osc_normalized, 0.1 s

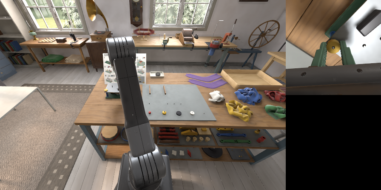R 645 152 89, 0 0 -100, 66 75 0, 27. Base. Head 3 41. Camera -84 5 679, 75 3 -66, 5 -100 0

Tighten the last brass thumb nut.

[0.000, 0.000, 0.000, -0.002, -0.001, -0.321, 0.99, 0.000, 0.000, 0.000, 0.000, 0.000]
